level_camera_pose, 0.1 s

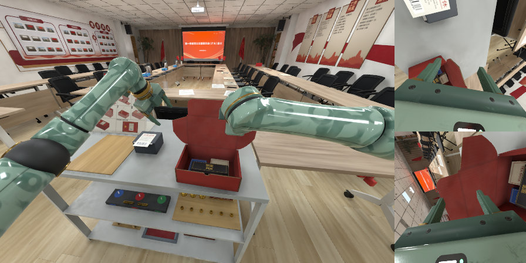R 118 189 421, 12 44 89, -7 90 -44, 75. L -144 224 522, 32 83 45, 46 -56 69, 86. Base. Head 4 31. Camera 462, 0 51 86, 100 0 0
R529547355512544589493590456075 L464556380532583545546444569086 B500500500 E500500

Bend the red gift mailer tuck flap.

R520544359516536592493593465075 L462555383534581547548442566086 E501500
